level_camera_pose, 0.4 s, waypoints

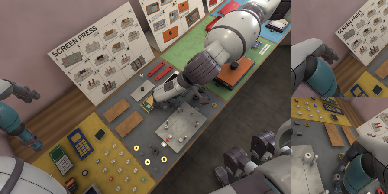R 26 612 282, 1 100 0, -100 1 0, 14, tips 22 34 153, 23 83 154, 8 54 92. L -313 322 130, 0 100 0, 43 0 -90, 119, tips 21 14 152, 30 -130 154, 6 -130 154. Camera 648, -9 88 47, 99 10 0
R506653320501600500400501500014t500500500i500500500m500500500 L422581283500600500543500410119t500500500i500500500m500500500

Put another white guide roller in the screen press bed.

R506657321501600501400501500014
